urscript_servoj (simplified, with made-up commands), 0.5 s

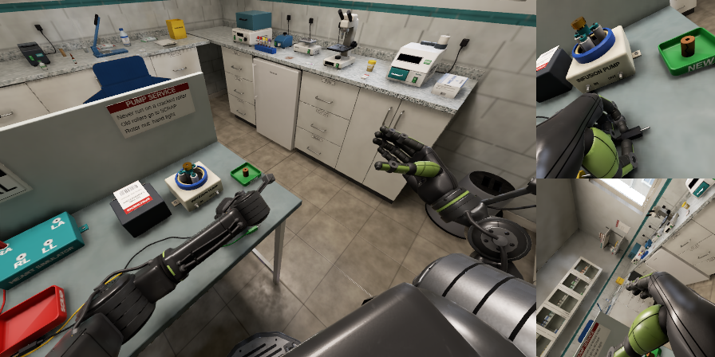R joints -30 13 67 142 -82 44 -123, 295 -387 307, 73 66 18, 66 -75 3, 96, tips 15 -12 123, 21 106 124, 4 106 125, -13 107 122, -28 104 102. L joints 50 -7 -74 81 7 -102 107, 472 -106 -5, 11 -16 -98, -83 -55 0, 1, tips 18 -34 106, 20 -56 107, 6 -44 70, -10 -40 61, -21 -39 55. Torso joints 445. Base. Camera 92 -37 556, 64 -30 -71, -42 -91 0
right: servoj([-0.5228, 0.2213, 1.1705, 2.4818, -1.4240, 0.7691, -2.1515])
right: rq_move(0)
right: set_thumb([0.015, -0.012, 0.123])
right: set_index([0.021, 0.106, 0.124])
right: set_middle([0.004, 0.106, 0.125])
right: set_ring([-0.013, 0.107, 0.122])
right: set_little([-0.028, 0.104, 0.102])
left: servoj([0.8652, -0.1174, -1.2926, 1.4168, 0.1278, -1.7857, 1.8700])
left: rq_move(252)
left: set_thumb([0.018, -0.034, 0.106])
left: set_index([0.020, -0.056, 0.107])
left: set_middle([0.006, -0.044, 0.070])
left: set_ring([-0.010, -0.040, 0.061])
left: set_little([-0.021, -0.039, 0.055])
set_torso([0.445])
set_base([0.000, 0.000, 0.0000])

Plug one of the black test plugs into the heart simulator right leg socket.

right: servoj([-0.5232, 0.2204, 1.1707, 2.4827, -1.4239, 0.7691, -2.1517])
left: servoj([0.9284, -0.0857, -1.3274, 1.4758, 0.1989, -1.8154, 1.8796])
left: rq_move(255)
left: set_thumb([0.018, -0.041, 0.102])
left: set_index([0.020, -0.045, 0.102])
left: set_middle([0.006, -0.044, 0.065])
left: set_ring([-0.010, -0.040, 0.058])
left: set_little([-0.021, -0.041, 0.052])
set_base([0.000, 0.000, 0.0002])
